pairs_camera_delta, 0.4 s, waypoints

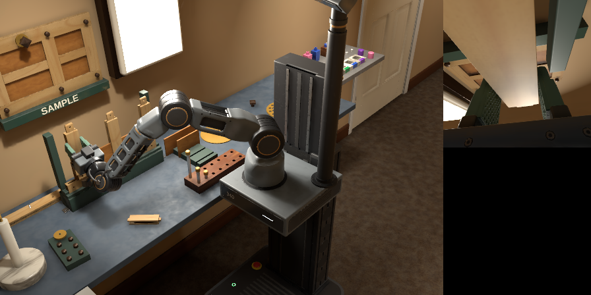R -501 -7 1638, -68 -63 38, -71 42 -57, 45. Base. Camera 1964, -5 -83 -56

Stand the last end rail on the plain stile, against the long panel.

position x=-48 y=+11 z=-8 grip=-10 | base forward=+0 left=+0 turn_left=+0.0
